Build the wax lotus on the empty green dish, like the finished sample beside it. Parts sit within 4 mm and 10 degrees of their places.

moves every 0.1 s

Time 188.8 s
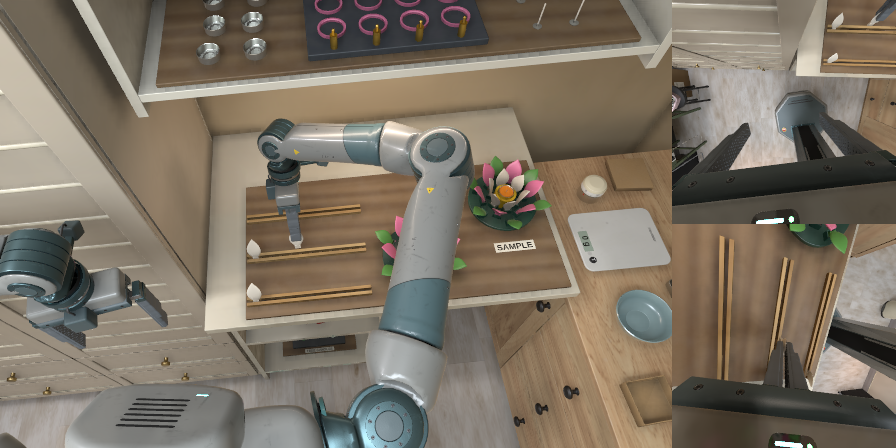C560 R465755390504595470513470406005e538670376 L398703316500600500597500526128e315644305

R567458501502473501500
R575465501502469501500
R578472501502466500500
R580480501501465499500
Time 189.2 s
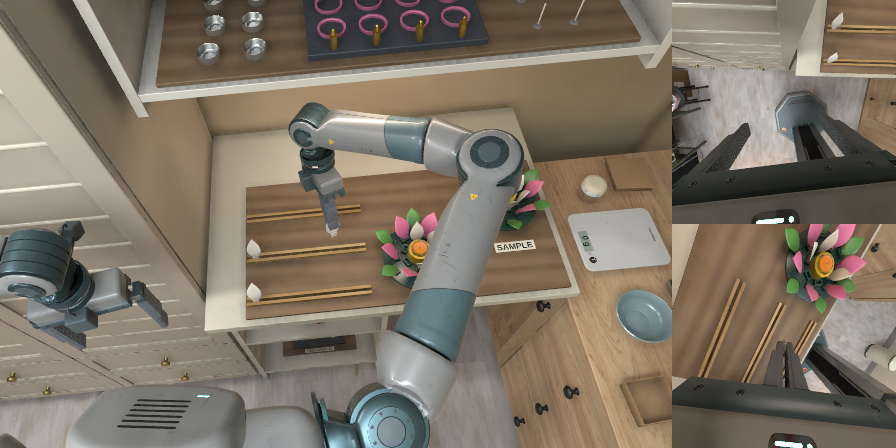C560 R489743390511596476545473415005e556664367 L399703316500600500597500526128e315644305

R581489501500464498500
R580503501499465497500e548508472
R576519501498467497500e543515474
R563536500498471497500e533520480
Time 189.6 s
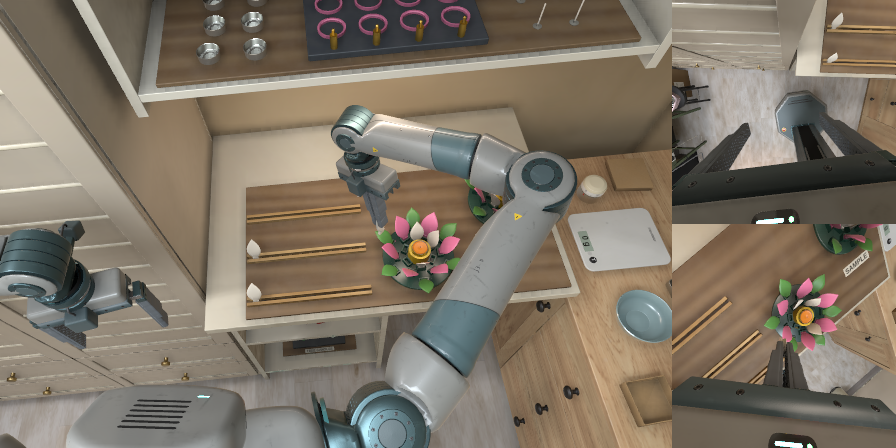C560 R516742390522596482575472440005e573667357 L399703316500600500597500526128e315644305

R545549500498476497500e520523489
R526548499499482498500
R511535499
R503519499
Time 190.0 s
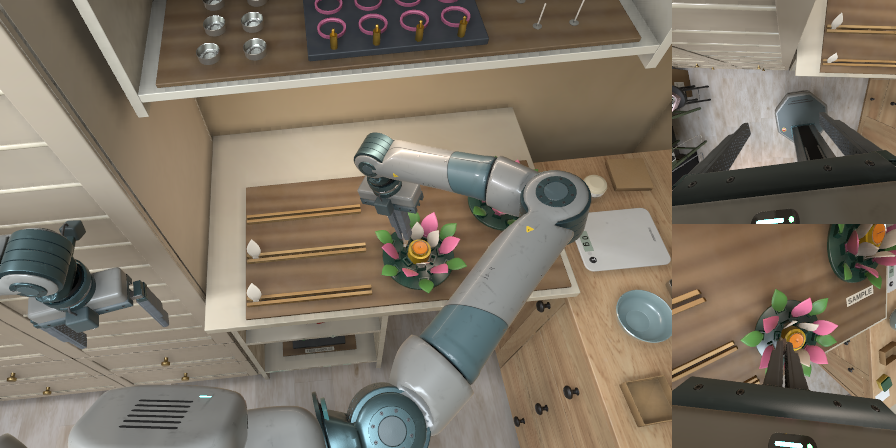C560 R528758390528595486586469460005e579674354 L399703316500600500597500526128e315644305

hold
hold
hold
hold
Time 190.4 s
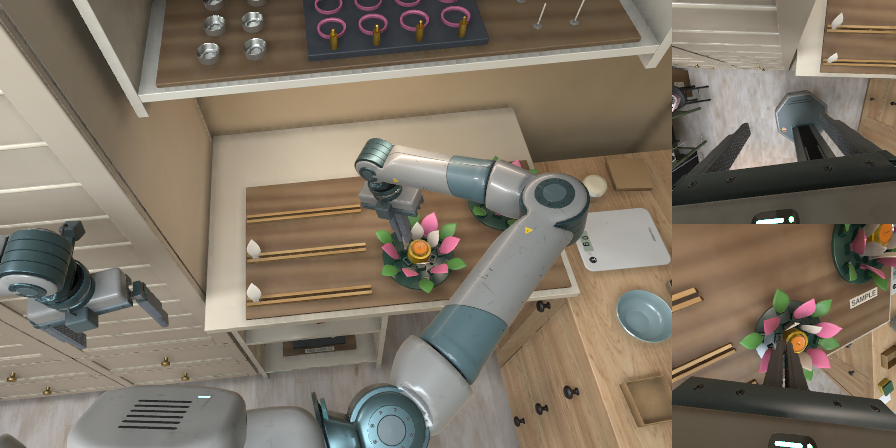C560 R529760390528595487586469460005e579675354 L399703316500600500597500526128e315644305

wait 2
R498498499
hold
R498499499
hold
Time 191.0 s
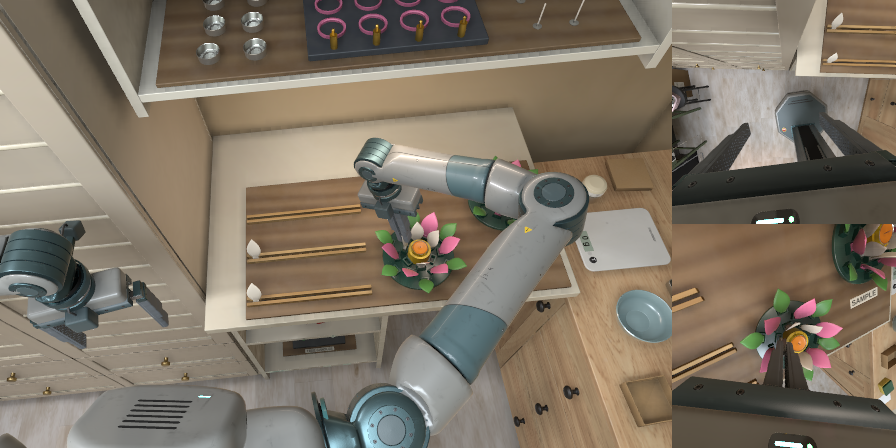C560 R528760390528595487586469460005e579675354 L399703316500600500597500526128e315644305

R499499499
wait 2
R500500499
R500503499501499499500
R500508499
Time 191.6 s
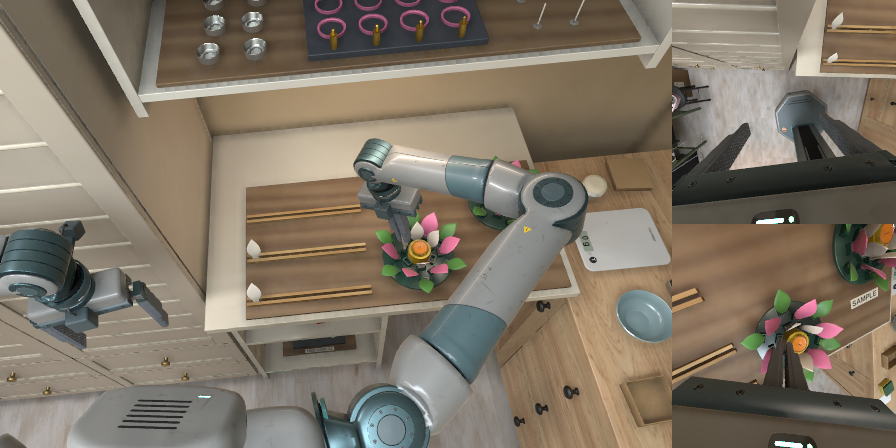C560 R528761390528595487586469460005e579675354 L399703316500600500597500526128e315644305

R499511498
R499510498500500500500
R499508499
hold
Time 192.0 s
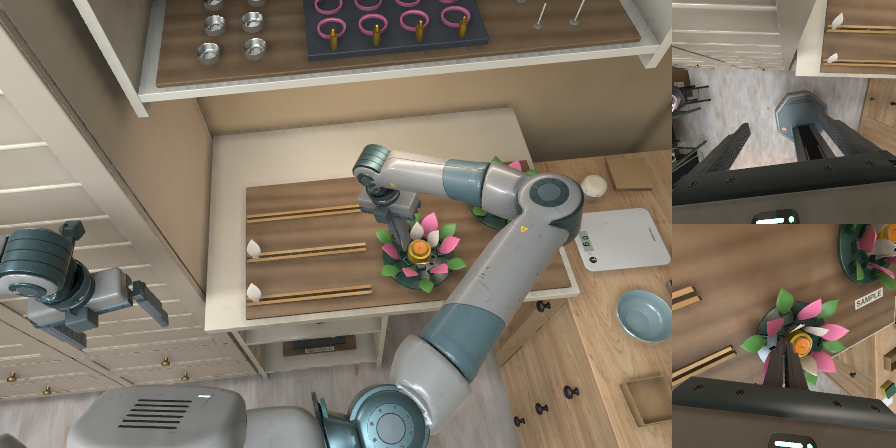C560 R528764390529595487586468461005e578676355 L399703316500600500597500526128e315644305

hold
hold
hold
R500499499500500500512
hold
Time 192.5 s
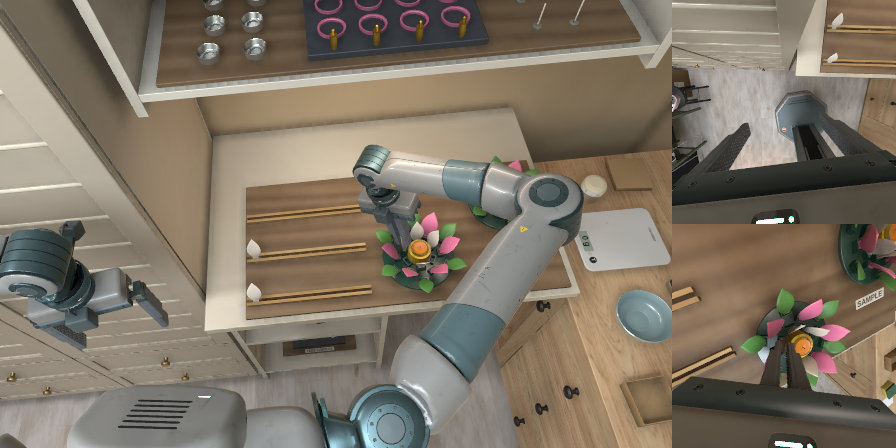C560 R528765390529595487586468461017e578677355 L399703316500600500597500526128e315644305

hold
hold
R498496499
R497491499
R494482501
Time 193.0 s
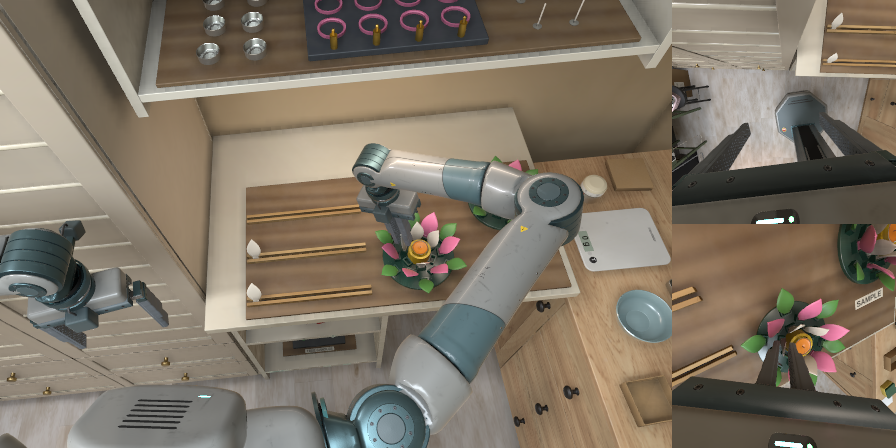C560 R528763390529595487586469461017e578676355 L399703316500600500597500526128e315644305

R491472502
R480464503500503500500
R463461502500509501500e474480516
R445464501501516501500e461480524
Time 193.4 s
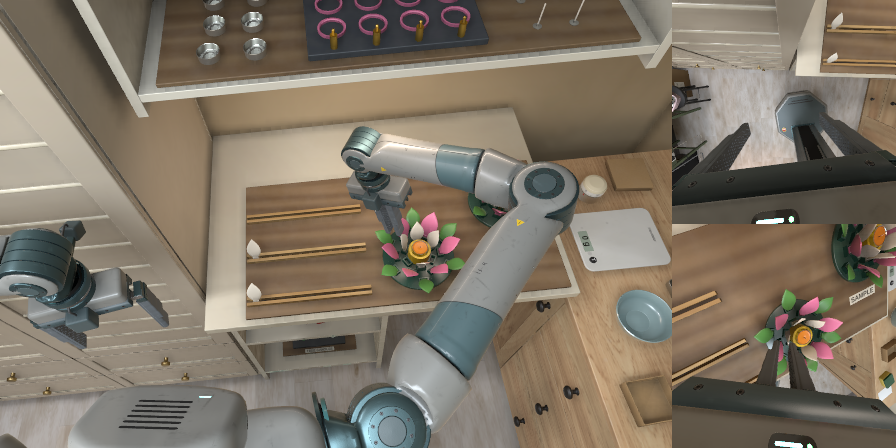C560 R520752391527595486584469455017e575672357 L399703316500600500597500526128e315644305

R431473500501521501500e450481529
R424483499501524501500
R421490499500526501500
R420495498499528501500
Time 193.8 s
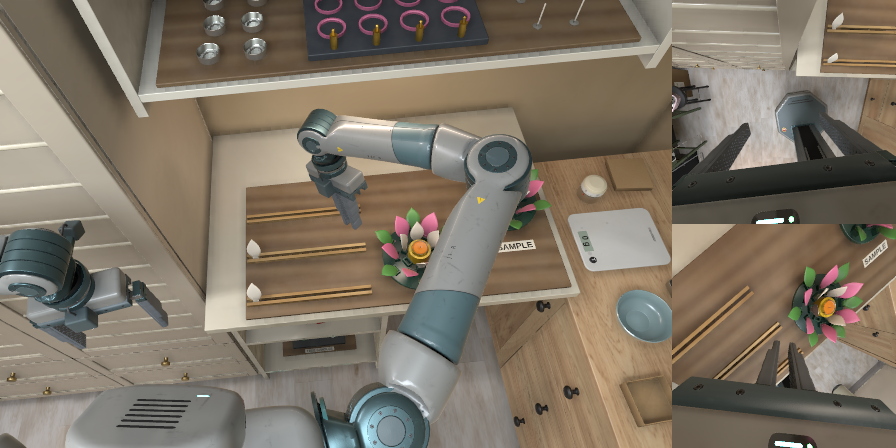C560 R494746393521595479568470433017e557666367 L399703316500600500597500526128e315644305

R420498497499529501500
R420501497499530501500
R420504498498530500500e437503518
R420506498498529499500
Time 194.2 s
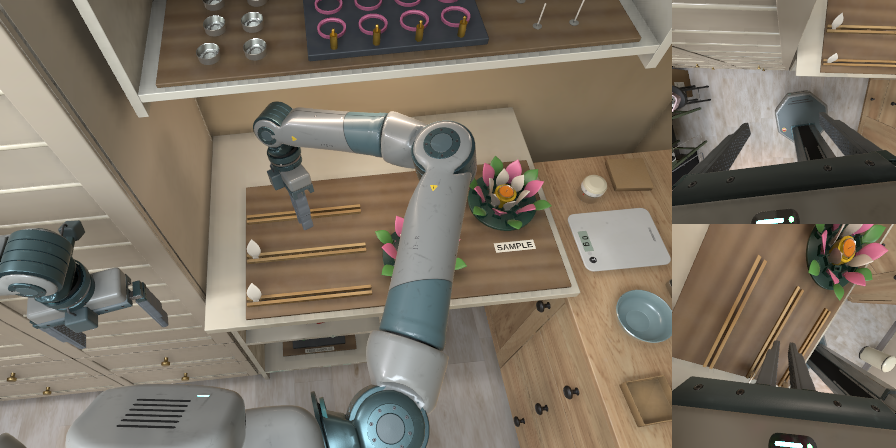C560 R467747393513595471541468414017e537667376 L399703316500600500597500526128e316644305

R420509498497527498500
R424512497497524499500
R430517496497520499500
R447519495498515499500
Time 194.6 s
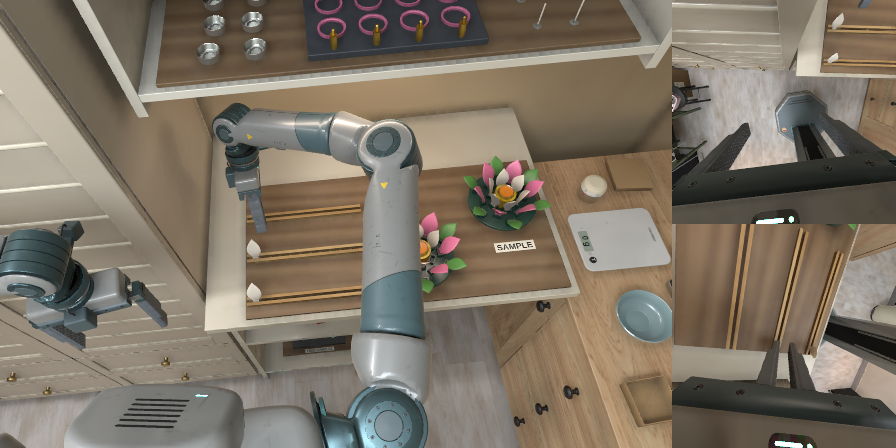C560 R441752393506593465516464408017e515670380 L398703316500600500597500526128e316644305

R468519495499509499500
R487514495500505500500
hold
hold
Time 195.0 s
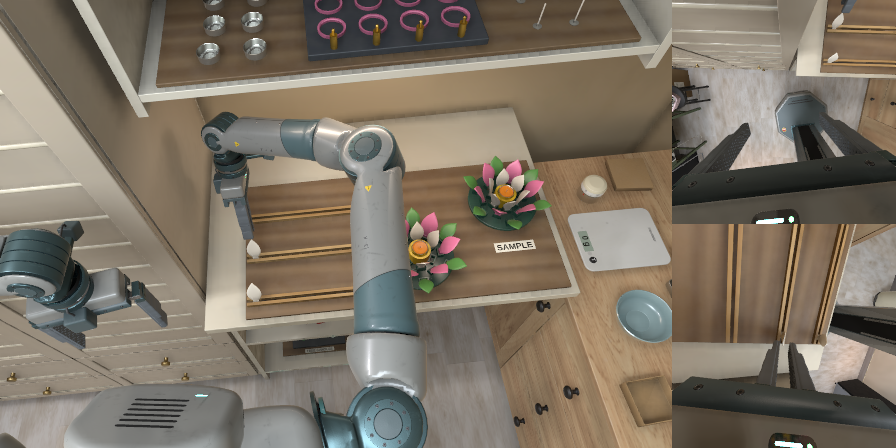C560 R435756392505593464510463407017e508674381 L398703316500600500597500526128e315644305

hold
hold
hold
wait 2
R503499499
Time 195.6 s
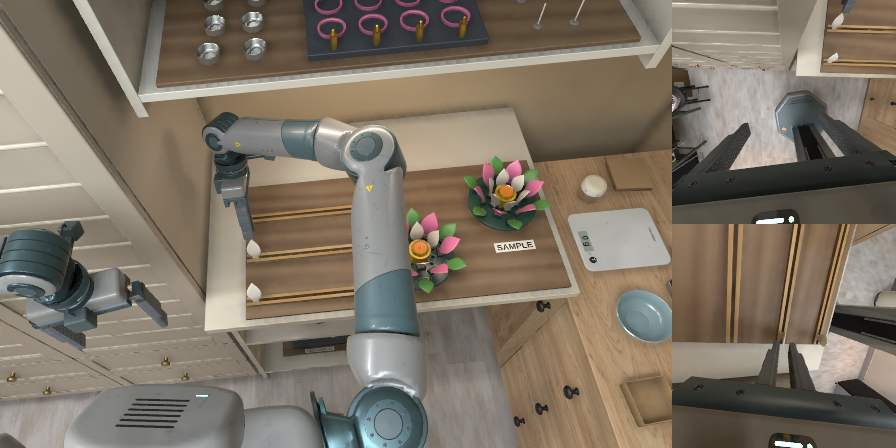C560 R435756392504593464510464407017e508674381 L398703316500600500597500526128e315644305

hold
hold
hold
hold
R501510495500501500500
